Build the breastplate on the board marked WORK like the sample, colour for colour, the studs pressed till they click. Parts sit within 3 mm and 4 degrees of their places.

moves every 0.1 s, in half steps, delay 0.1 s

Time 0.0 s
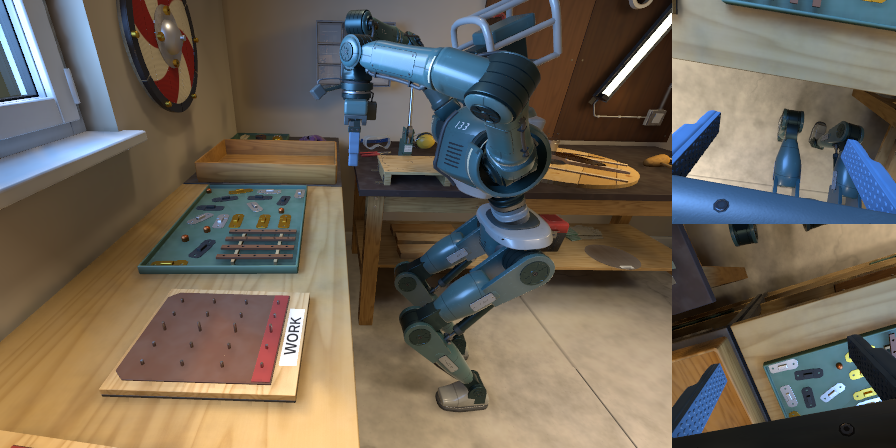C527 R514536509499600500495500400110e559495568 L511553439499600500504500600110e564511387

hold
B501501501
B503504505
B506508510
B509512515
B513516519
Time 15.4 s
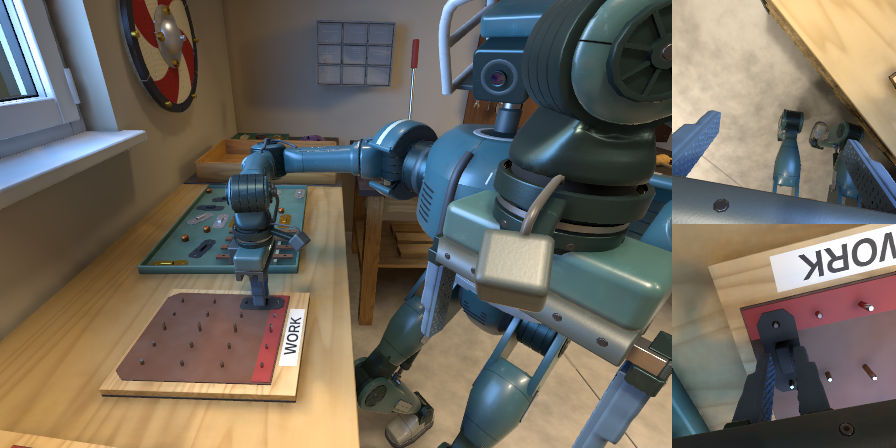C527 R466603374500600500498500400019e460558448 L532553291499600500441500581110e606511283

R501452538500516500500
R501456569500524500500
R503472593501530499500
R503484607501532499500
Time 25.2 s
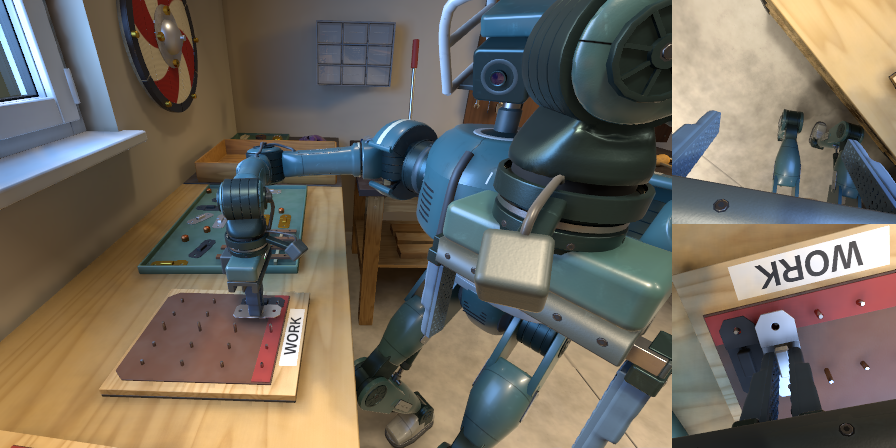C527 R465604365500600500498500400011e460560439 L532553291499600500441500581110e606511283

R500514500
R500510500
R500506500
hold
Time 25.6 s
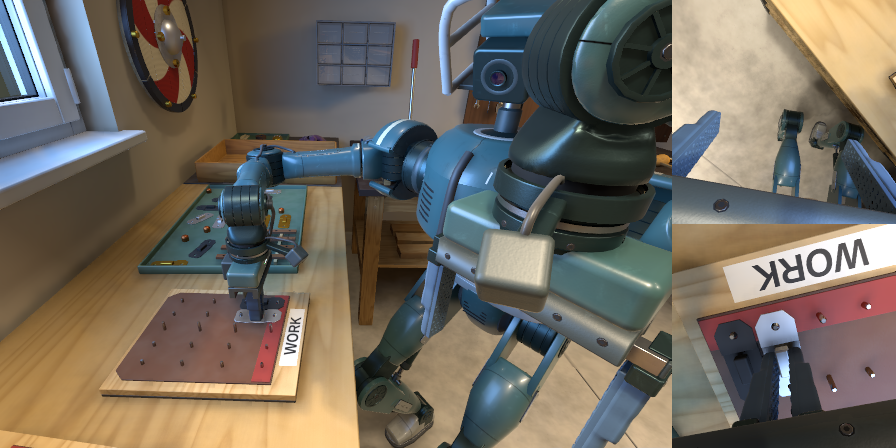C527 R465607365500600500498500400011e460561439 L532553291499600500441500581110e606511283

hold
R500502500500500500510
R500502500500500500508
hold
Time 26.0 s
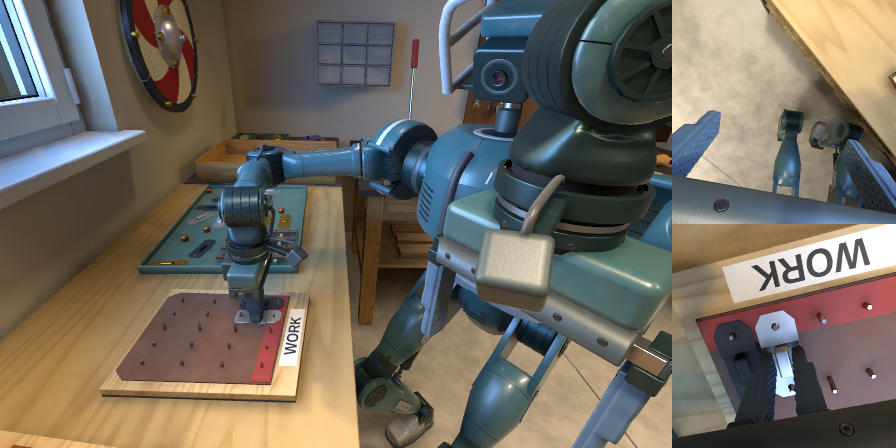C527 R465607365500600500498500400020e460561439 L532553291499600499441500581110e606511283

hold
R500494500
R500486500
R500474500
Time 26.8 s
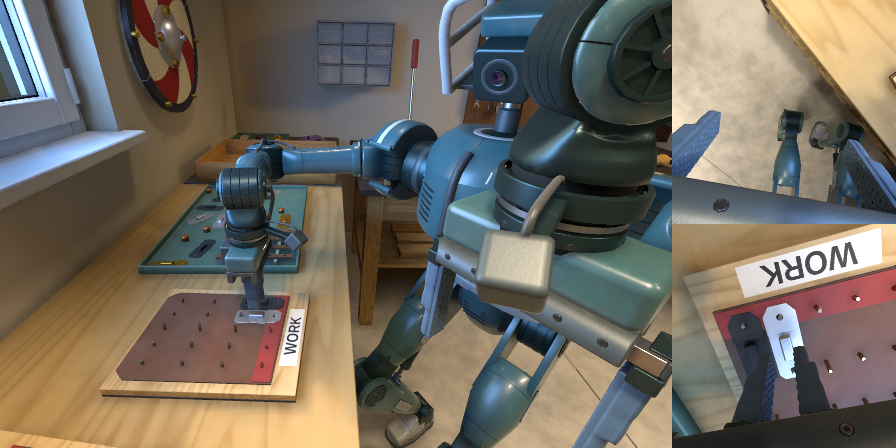C527 R466599367500600500494500400019e460558440 L532553291499600500441500581110e606511283

R499474578501534499500
R499484589501536499500
R498490595501538499500
R498496595500538500500
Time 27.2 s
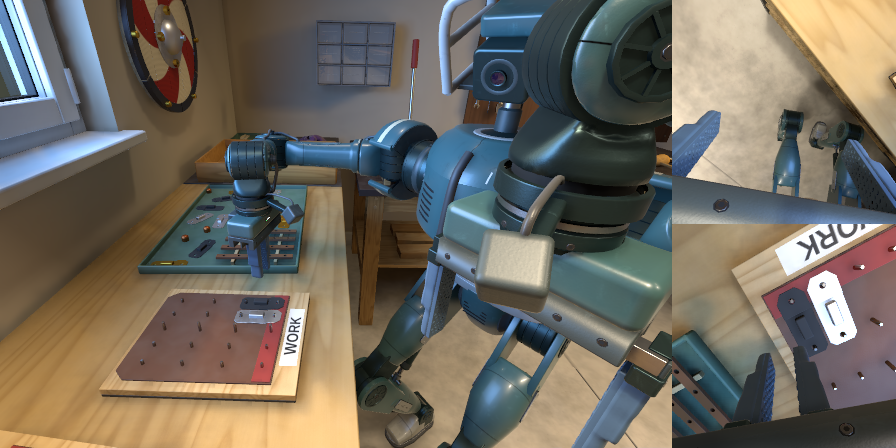C527 R465594383500600500470500405019e461556454 L532553291499600500441500581110e606511283

R498500598500538500500
R500500596503538500500
R498500595501536499500
R497500593501536499500
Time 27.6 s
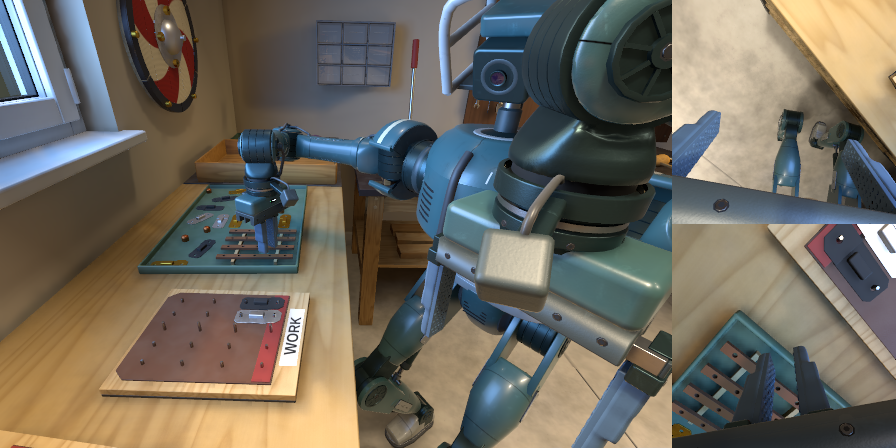C527 R465593406500600500442500418019e470555479 L532553291499600500441500581110e606511283

R498500595501538499500
R500500593500538500500
R498500595501538501500
R497500593503538500500
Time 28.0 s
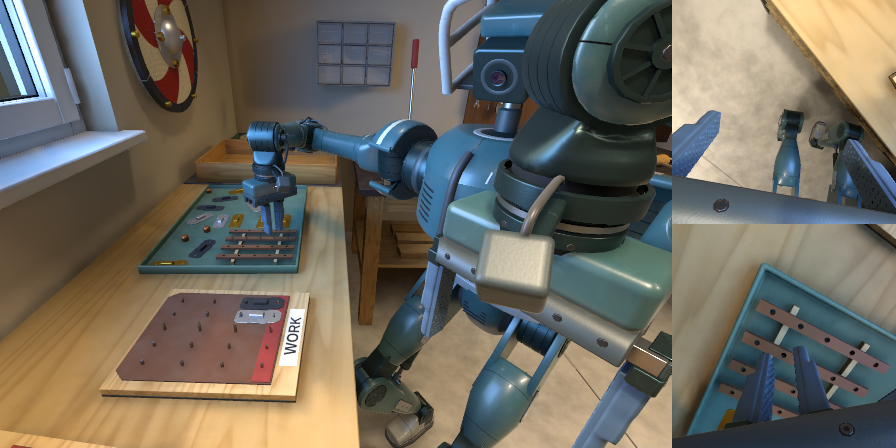C527 R464593424500600499424499435019e480554493 L532553291499600500441500581110e606511283

R497500593501536499500
R497500593500536500500
R498502595500538500500e585496551
R498506595500538500500e586494541
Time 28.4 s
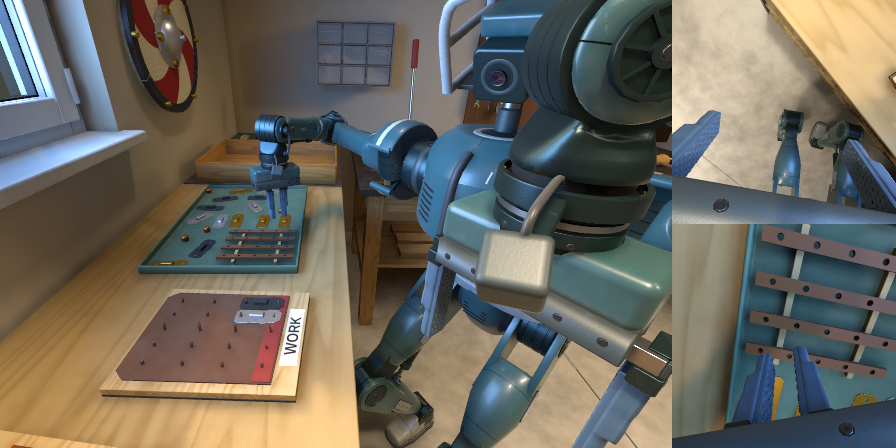C527 R464593444500600500409500458019e497552507 L532553291499600500441500581110e606511283

R499512592500536500500e581496533
R499522586503536500500
R499534575501534501500
R499542555500530500500
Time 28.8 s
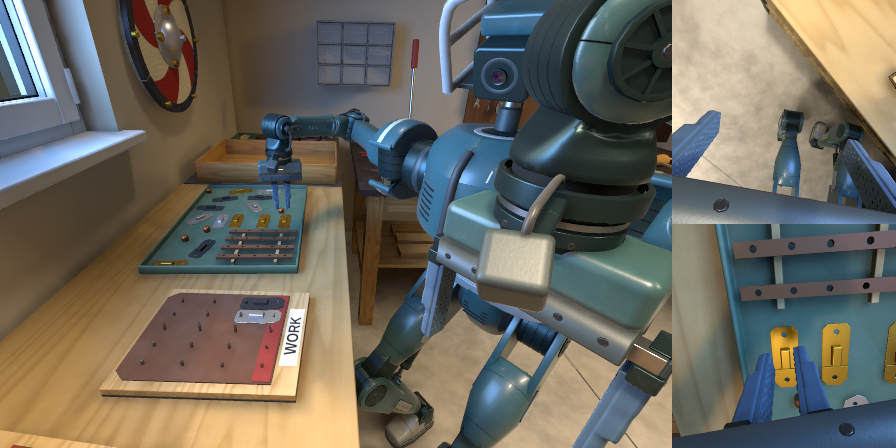C527 R464598465500600500401500487019e518550516 L532553291499600500441500581110e606511283

R500540531500522500500
R499528513501512499500
R500514503
R500504500
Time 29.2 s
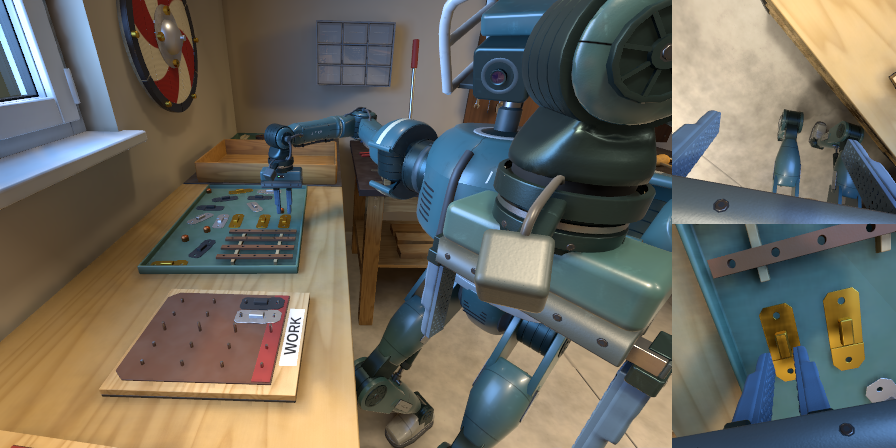C527 R463604469501600500400501497019e521549517 L532553291499600500441500581110e606511283

hold
hold
R500506497
R500514494
R500522494
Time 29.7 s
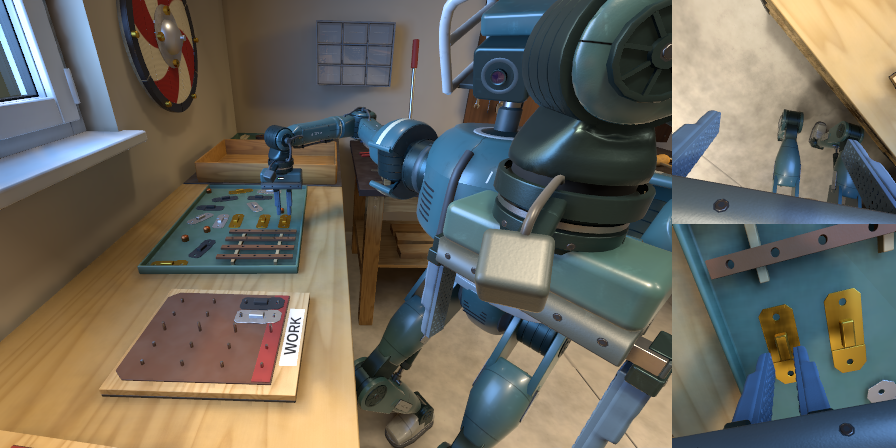C527 R463606468500600500400500497019e520549517 L532553291499600500441500581110e606511283

R500524497
R500520500
R500514500
hold
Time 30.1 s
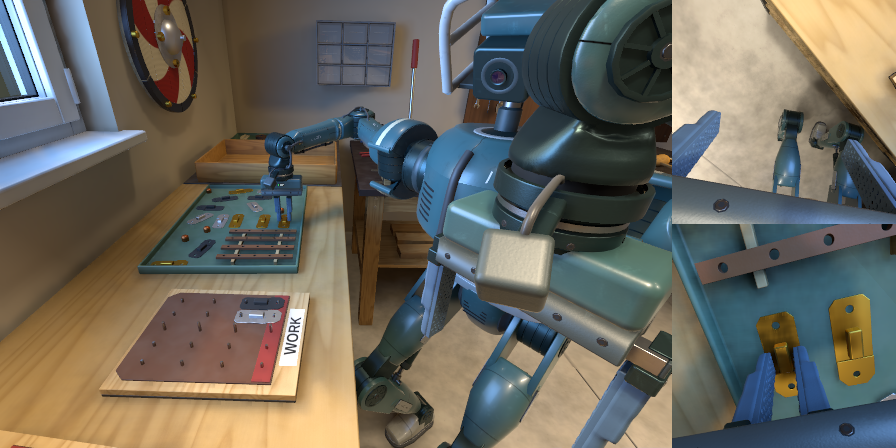C527 R463610468500600500400500497019e520549517 L532553291499600499441500581110e606511283

R500502500
R500502500499500501481
hold
R500500500
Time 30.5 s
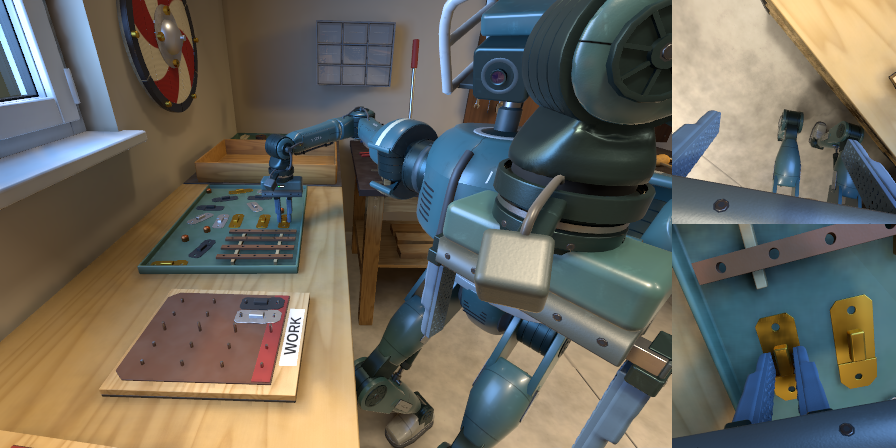C527 R463610468500600500400500497012e520549517 L532553291499600499441500581110e606511283

hold
hold
hold
R500490500
R500480500
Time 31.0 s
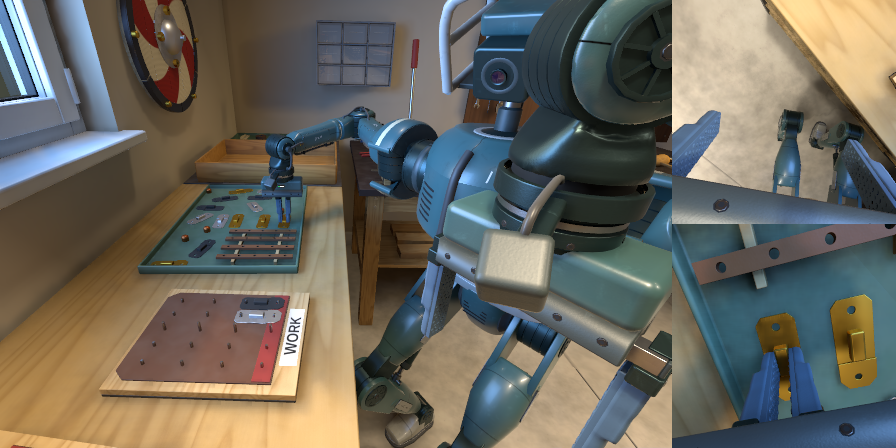C527 R463610468500600500400500497011e520549517 L532553291499600499441500581110e606511283

R500468500
R500460497501502499500e499506501
R499448484501512499500e483510497
R499442465500524500500
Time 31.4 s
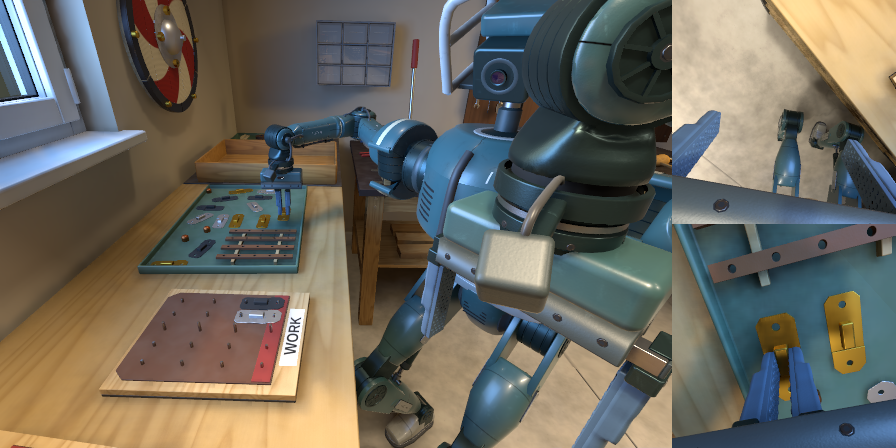C527 R464603468500600500400500499011e521549517 L532553291499600500441500581110e606511283

R500448438500534500500
R503464415501538499500
R502480402501540499500
R502490400500540500500
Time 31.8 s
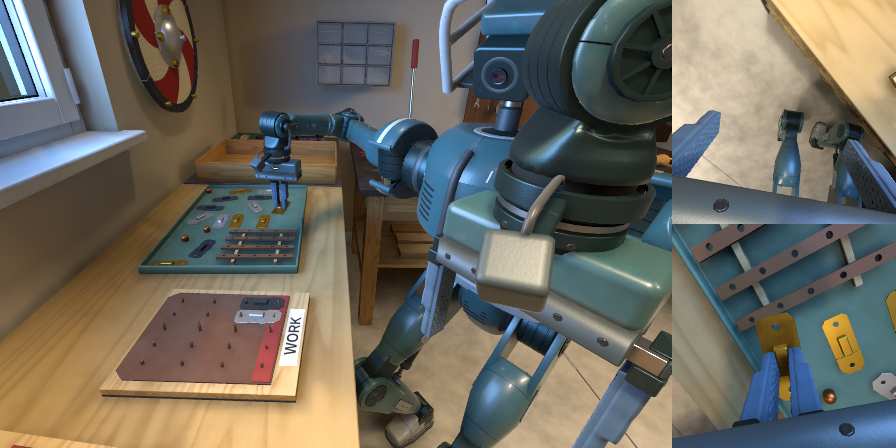C527 R464593451500600500404500527011e505550512 L532553291499600499441500581110e606511283

R503496398500540500500
R502498397500540500500
R502500397500542500500
R502500400500542500500
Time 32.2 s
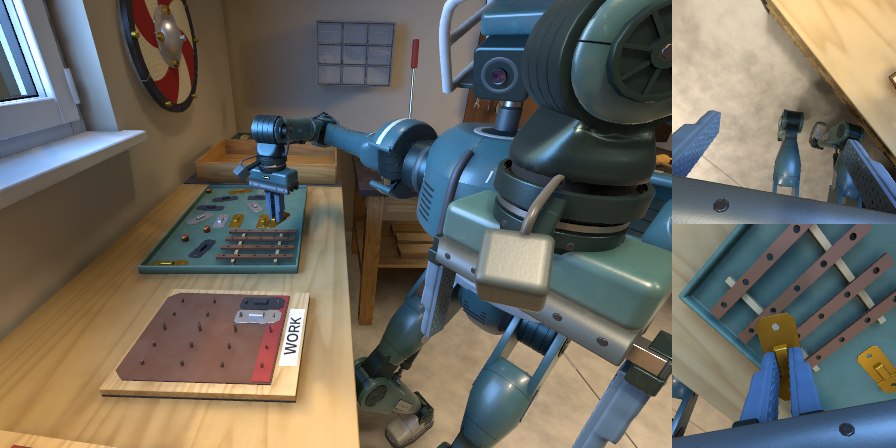C527 R464592429500600500415500553011e485553499 L532553291499600499441500581110e606511283

R502500400500540500500
R500500398500540500500
R500500398499540501500e436504405
R503500398499540501500
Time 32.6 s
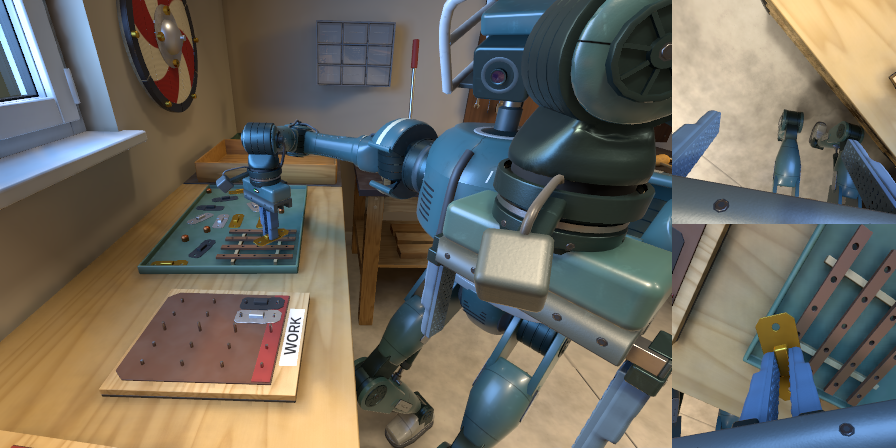C527 R464592410501600500432500573011e473555485 L532553291499600499441500581110e606511283

R502500400501540501500
R500500398500542500500
R502502397499542501500
R502502400499540501500
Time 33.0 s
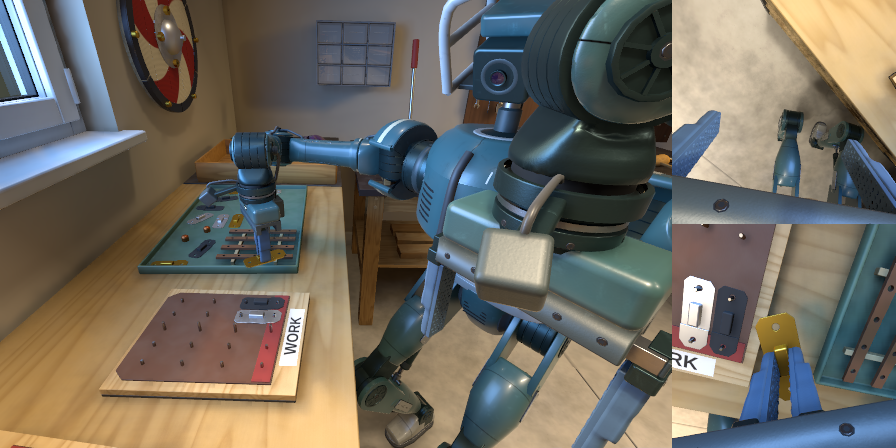C527 R465592388500600500456500590011e463556463 L532553291499600499441500581110e606511284

R502504400500540500500
R502508400500540500500
R502518405499538501500
R500526415499534501500
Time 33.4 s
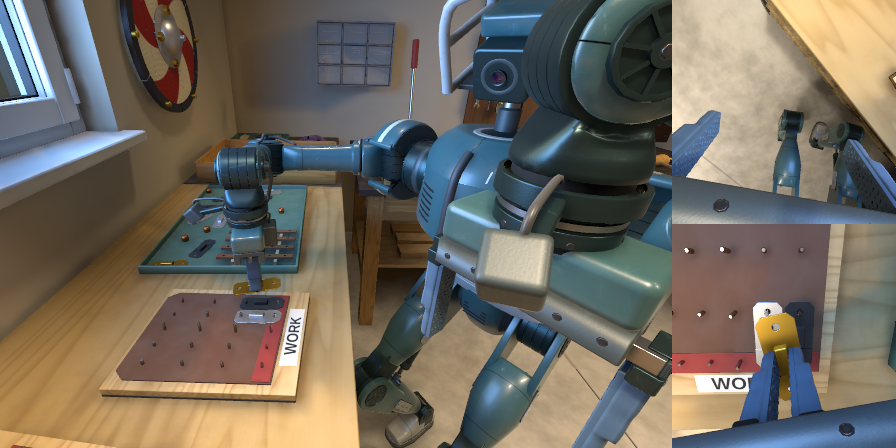C527 R465594367500600501484499599011e460556442 L532553291499600499441500581110e606511283

R500532441499528501500
R500532469500520500500
R500522489
hold
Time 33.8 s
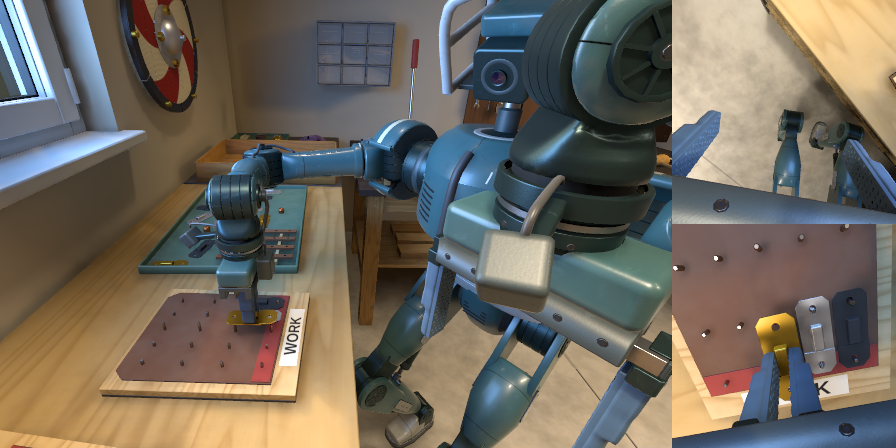C527 R465600356500600501502499600011e460558430 L532553291499600499441500581110e606511283

R500500500499500501500
hold
hold
R500504500
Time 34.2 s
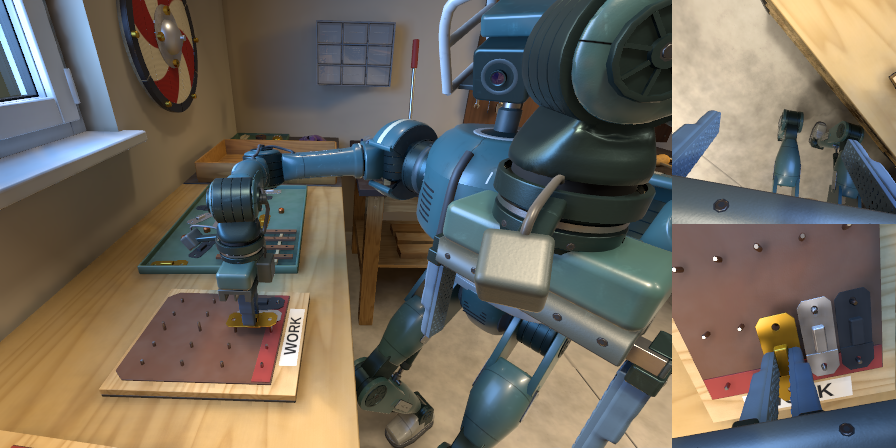C527 R465600356500600500502500600011e460559430 L532553291499600499441500581110e606511283

R501508501
R501512501
R500514500
R500516500
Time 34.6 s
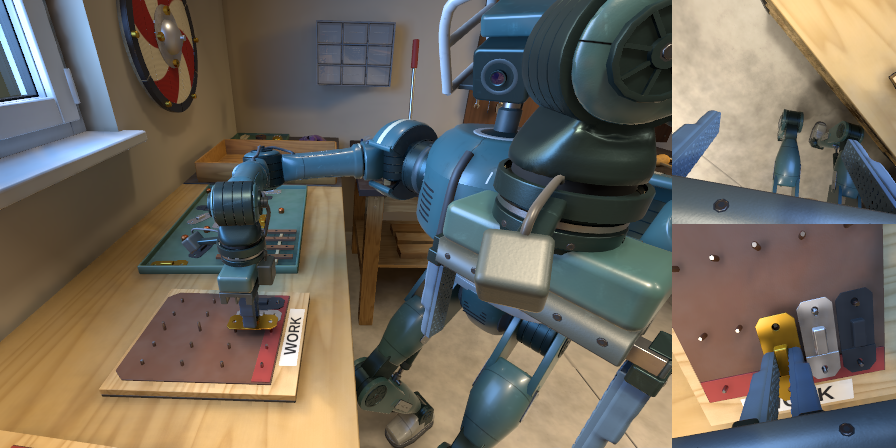C527 R465602356500600500502500600011e460559430 L532553291499600500441500581110e606511283

R499518501
R499516501
R500516500
R500512500
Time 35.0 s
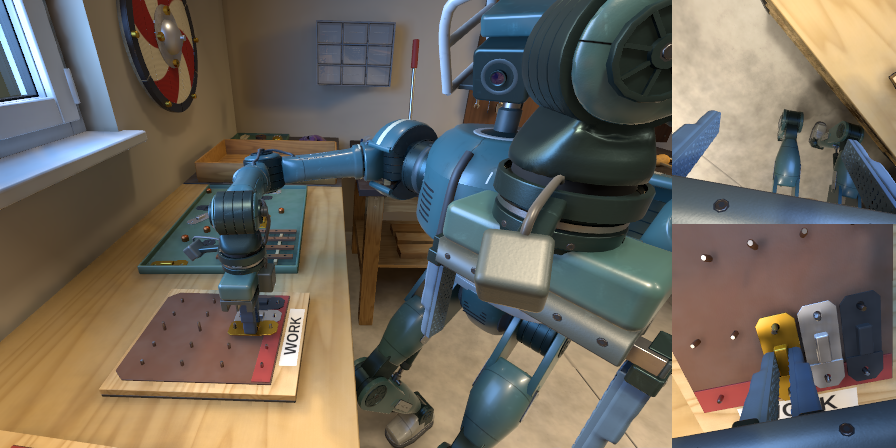C527 R465606356500600500502500600011e461561430 L532553291499600500441500581110e606511283

hold
R500502500
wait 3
R500500500500500500510
R500500500500500500508
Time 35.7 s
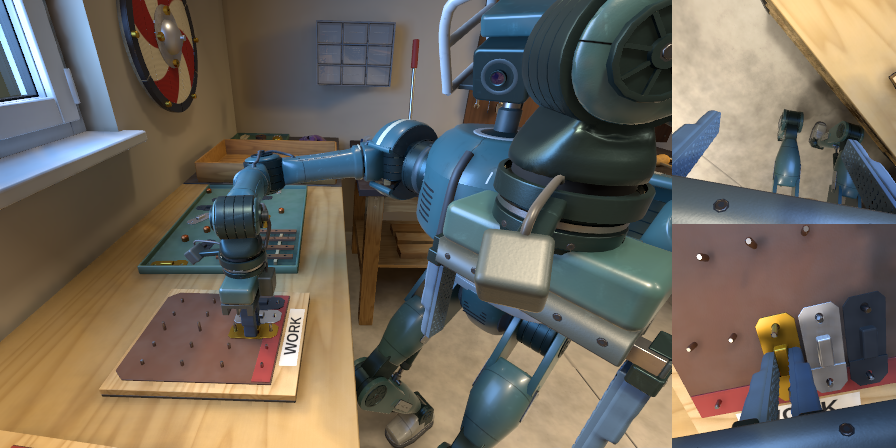C527 R465607356500600500502500600011e461562430 L532553291499600500441500581110e606511283

hold
hold
R500496500
R500486500
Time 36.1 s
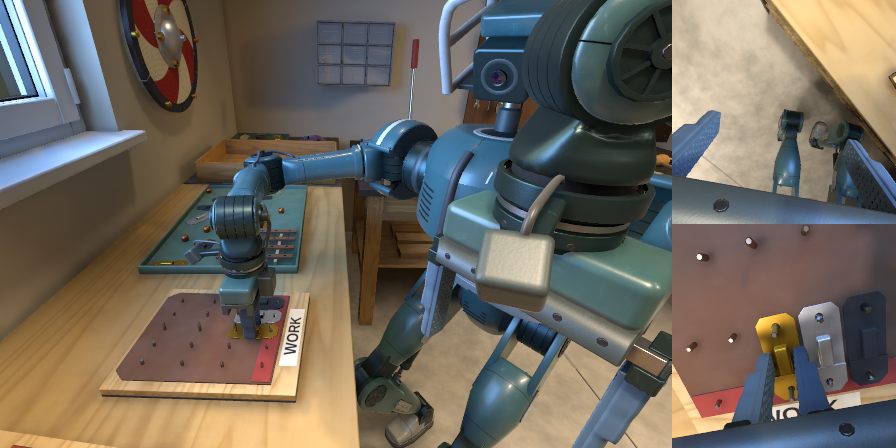C527 R465607356500600500502500600019e461562430 L532553291499600499441500581110e606511283

R500474500
R500464500
R497456514
R496452538
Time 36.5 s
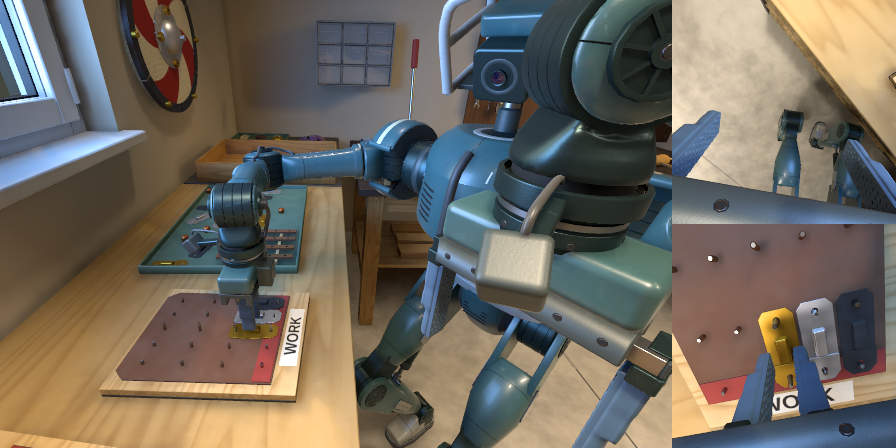C527 R465600357500600500502500600019e460559431 L532553291499600500441500581110e606511283

R491460568500498500500
R487472592
R484486609500498500500
R486494610501498499500e511490607
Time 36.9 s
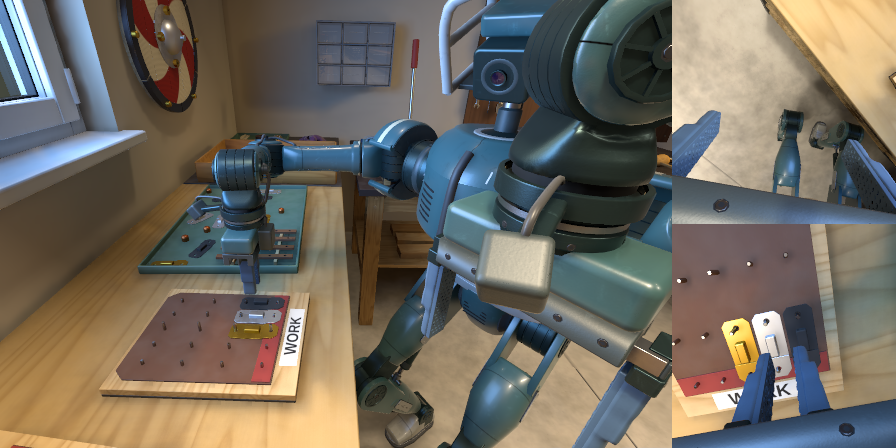C527 R463594375499600499501501600019e460556448 L532553291499600500441500581110e606511283

R486498610501496499500
R487498612
R487500612
R484500612501498501500
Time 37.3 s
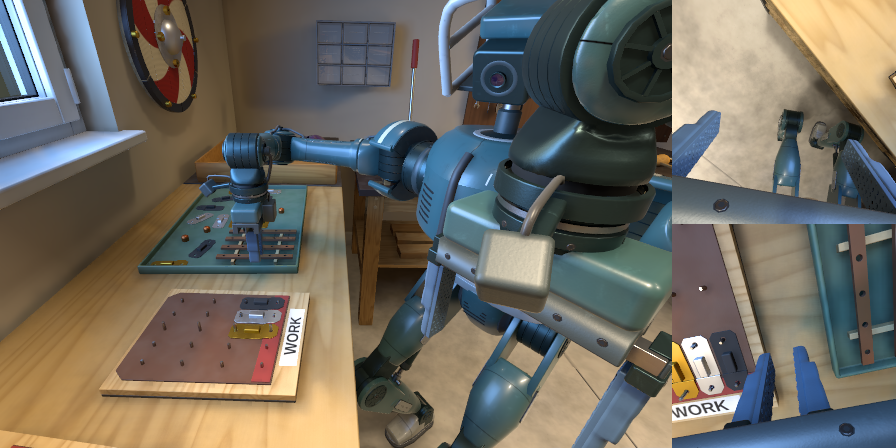C527 R460593396500600499499501600019e464555466 L532553291499600500441500581110e606511284

R484500612
R486500610501496499500
R486500610
R486500610500498500500
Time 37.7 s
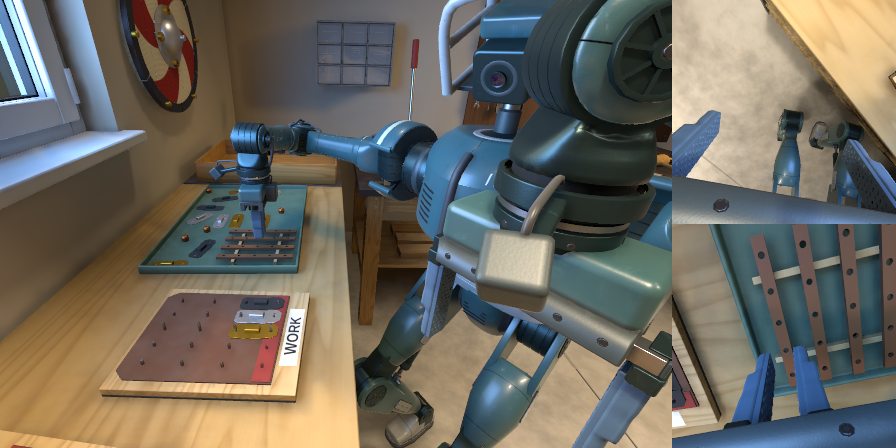C527 R457593419500600500497500600019e475555487 L532553291499600500441500581110e606511284

R486500610500498500500
R484500609
R483500610501498499500
R486500610500496500500
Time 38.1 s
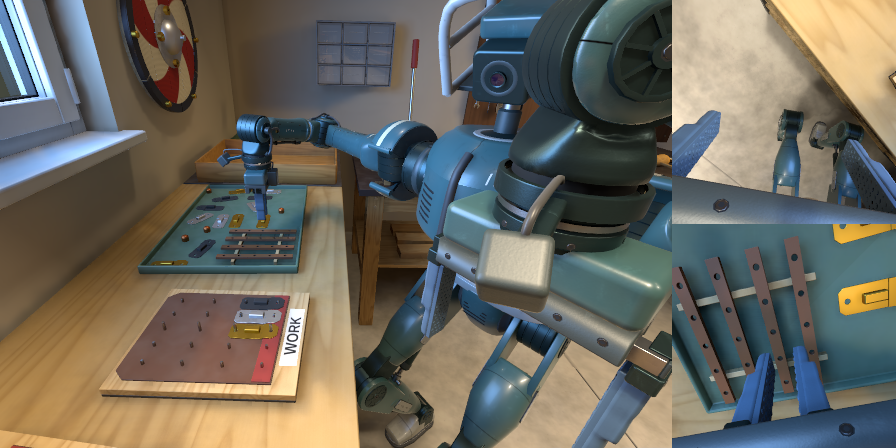C527 R453593446500600500496500600019e495552506 L532553291499600500441500581110e606511284

R486498610
R486500610501498501500
R484500612503498500500
R484500612500496500500e549498518
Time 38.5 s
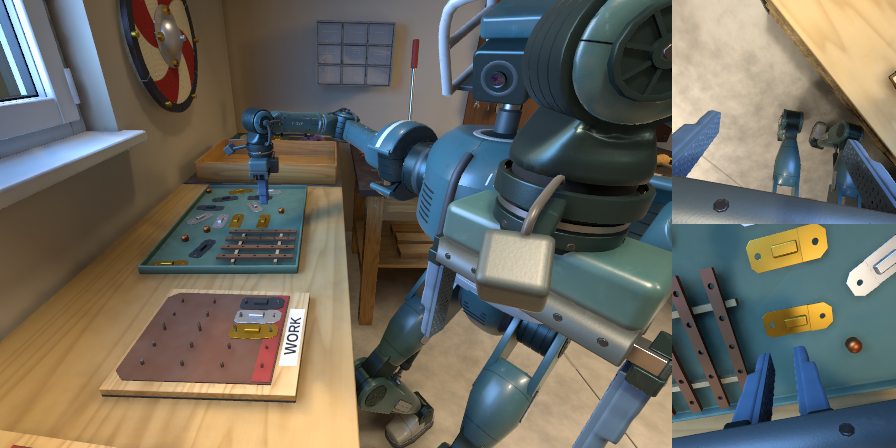C527 R451593466500600500494500600019e507550512 L532553291499600500441500581110e606511284

R484500612e542502514
R484500612501498501500e537502511
R486500610503498500500
R484500609501496501500
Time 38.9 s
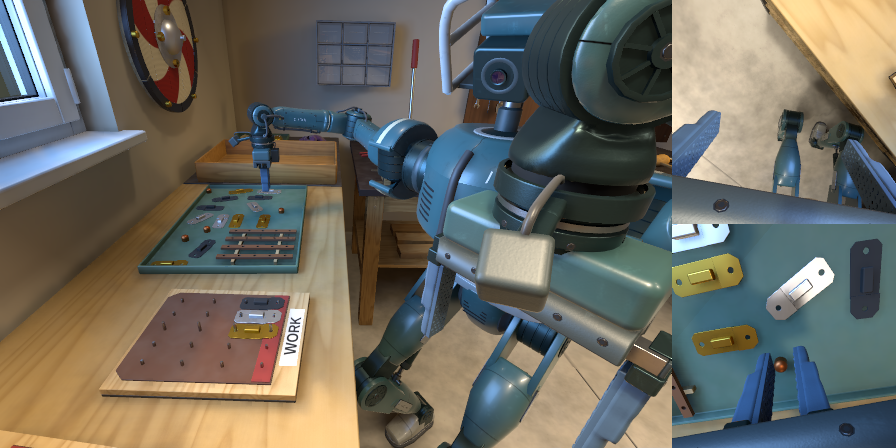C527 R447593493500600500492500600019e518550516 L532553291499600500441500581110e606511283

R484504612
R484508612
R486520605501498499500e496504499
R486534593e489510497
